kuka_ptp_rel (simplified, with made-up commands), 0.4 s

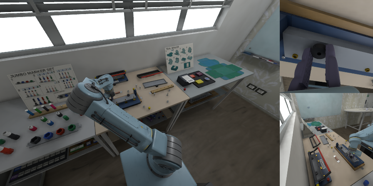R joints -50 56 -55 95 34 69 110, 585 167 64, 0 1 -100, 48 -88 0, 23. Torso joints 530. Head -23 46. Camera 14 153 669, 64 -28 -72, -40 -92 0

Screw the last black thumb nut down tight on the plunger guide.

PTP_REL {A1 -2.48, A2 2.53, A3 -4.92, A4 0.89, A5 3.12, A6 3.48, A7 16.15}
GRIP(14.1)
